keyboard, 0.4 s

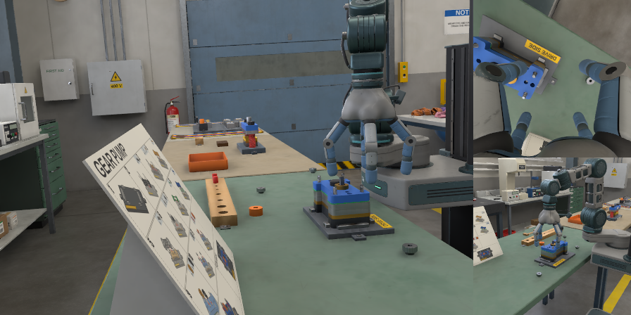R 254 185 928, 0 100 1, -20 1 -98, 118, tips 0 -66 158, 70 0 158, 0 71 158, -70 0 158. Base. Camera 1177, -1 16 99, 100 6 0

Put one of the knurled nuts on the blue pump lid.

> d22 f24 s62 q26 x33 thumb 0 15 0 index -13 0 0 middle 0 -12 0 ring 13 0 0
